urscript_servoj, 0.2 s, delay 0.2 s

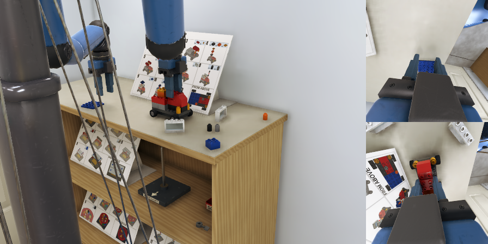R joints -41 22 74 0 -96 130, 449 102 92, 0 0 -100, -100 -2 0, 30. L joints 30 -4 103 0 -99 -116, 364 381 72, 0 0 -100, -100 -7 0, 40. Torso joints 781. Base. Camera -445 -738 458, 69 62 -36, 66 -75 -3
servoj([-0.7093, 0.3774, 1.2897, 0.0001, -1.6675, 2.2607]) # right
rq_move(173) # right
servoj([0.5267, -0.0730, 1.8035, 0.0014, -1.7339, -2.0296]) # left
rq_move(146) # left
set_torso([0.781])
set_base([0.000, 0.000, 0.0000])

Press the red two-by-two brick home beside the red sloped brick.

servoj([-0.7081, 0.3834, 1.2363, 0.0002, -1.6239, 2.2603]) # right
rq_move(255) # right
servoj([0.5244, -0.0665, 1.7948, 0.0006, -1.7343, -2.0274]) # left
